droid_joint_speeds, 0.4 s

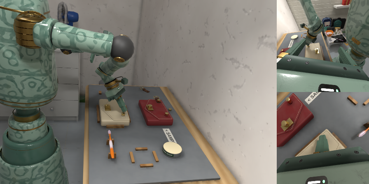R joints 96 26 -129 115 -162 97 114, 449 -199 851, 42 -35 -83, -64 -77 0, 0. L joints 40 31 -34 105 -98 96 -106, 385 42 1030, -34 -89 -31, -87 42 -26, 110. Torso joints 338. Base. Camera 104 -1114 1396, 37 83 -41, 93 -35 12

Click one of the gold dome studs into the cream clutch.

[-0.09, -0.03, -0.01, -0.09, -0.04, -0.04, 0.02, 1.00, 0.01, -0.01, -0.01, -0.02, 0.00, 0.00, -0.01, 0.00, 0.000, 0.000, 0.000, 0.000]
